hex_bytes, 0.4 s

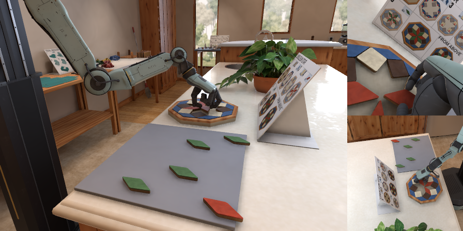R 136 345 970, 0 100 0, 94 0 -33, 19, tips 22 30 129, 23 82 130, 8 54 76, -13 51 68. Base. Camera 1297, -1 36 93, 100 3 0

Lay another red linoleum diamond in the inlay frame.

7E780487681380B815F7B800800800800800800800800800800800800800800800
